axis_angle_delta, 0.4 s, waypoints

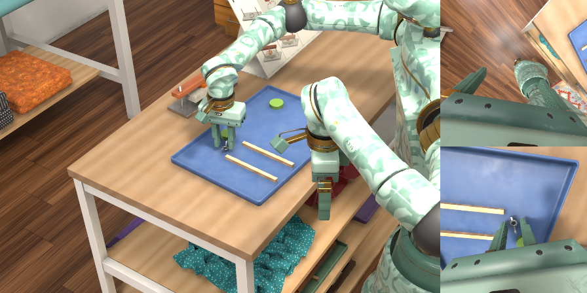R 581 -83 31, 0 0 -100, 96 -28 0, 28. L 351 319 220, 0 0 -100, 0 -100 0, 110. Base. Camera 414 1307 1098, 10 -79 -61, -99 -8 -6

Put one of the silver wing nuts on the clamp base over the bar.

right position: 0.0 -0.1 -1.3; rotation: -0.99 -0.04 -0.09 0.1
left position: 0.0 0.0 0.0
base: 0.0 0.0 0.0
